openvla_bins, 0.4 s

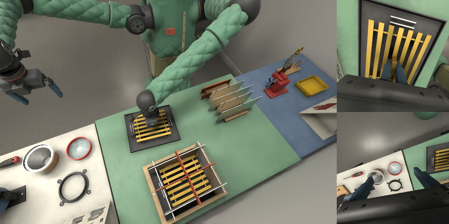R -470 -54 604, -2 48 87, 96 -24 16, 110. L -89 58 828, -2 49 87, -27 -84 46, 12. Camera 810, 2 -49 -87

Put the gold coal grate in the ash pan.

128 128 128 128 128 128 255 127 128 129 128 127 127 79
